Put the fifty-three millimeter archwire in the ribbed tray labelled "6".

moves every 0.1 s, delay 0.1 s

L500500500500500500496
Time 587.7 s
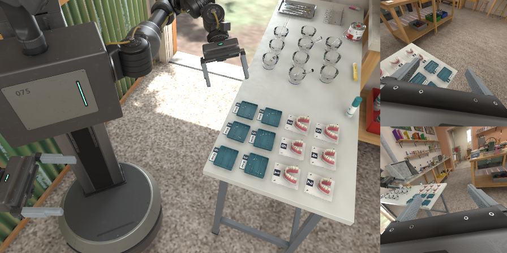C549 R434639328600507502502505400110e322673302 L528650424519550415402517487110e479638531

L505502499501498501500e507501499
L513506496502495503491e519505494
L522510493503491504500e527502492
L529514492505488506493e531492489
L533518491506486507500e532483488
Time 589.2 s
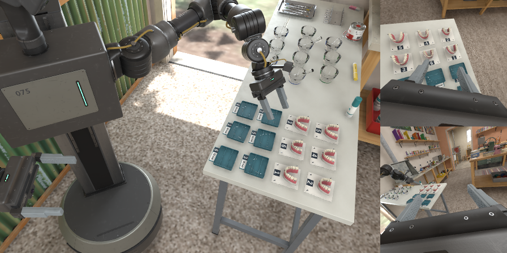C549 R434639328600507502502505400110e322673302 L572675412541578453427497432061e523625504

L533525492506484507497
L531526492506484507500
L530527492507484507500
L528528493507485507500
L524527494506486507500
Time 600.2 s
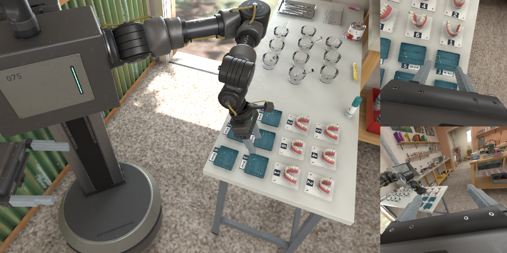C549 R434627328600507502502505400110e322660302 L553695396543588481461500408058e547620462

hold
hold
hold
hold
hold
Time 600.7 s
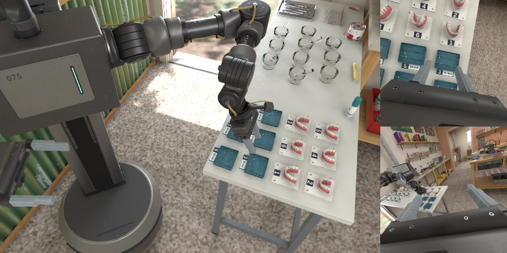C549 R434627328600507502502505400110e322660302 L553695396543588481461500408058e547619462

hold
hold
hold
hold
hold
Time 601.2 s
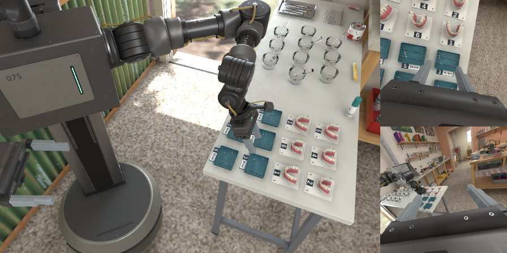C549 R434627328600507502502505400110e322660302 L553695396543588481461500408058e547619462

done
